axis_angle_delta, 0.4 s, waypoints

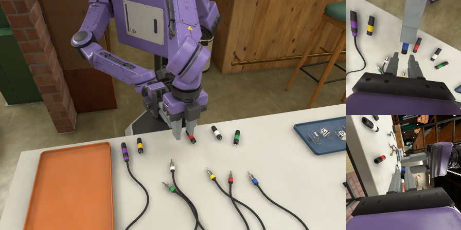R 485 370 62, 51 86 -1, 1 0 100, 13. L 514 420 70, 0 0 -100, -86 52 0, 28. Camera 898 625 524, -63 -39 -67, -54 84 1

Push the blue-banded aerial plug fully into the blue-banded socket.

right position: 0.0 0.0 0.0; gripper: 0.0
left position: 1.1 16.0 -1.5; rotation: 0.05 -0.08 -1.00 3.9; gripper: 2.3
